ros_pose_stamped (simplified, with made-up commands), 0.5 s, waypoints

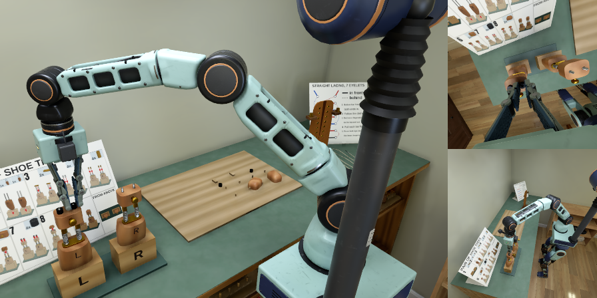R 465 433 290, 0 1 -100, -2 -100 0, 14. Base. Camera -309 594 811, 69 -55 -47, -61 -79 3
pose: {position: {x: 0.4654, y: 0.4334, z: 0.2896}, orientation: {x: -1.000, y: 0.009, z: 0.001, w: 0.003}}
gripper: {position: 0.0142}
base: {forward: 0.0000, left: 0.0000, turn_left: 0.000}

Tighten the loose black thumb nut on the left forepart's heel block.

pose: {position: {x: 0.4661, y: 0.4335, z: 0.2885}, orientation: {x: -0.843, y: 0.538, z: 0.003, w: -0.002}}
gripper: {position: 0.0118}
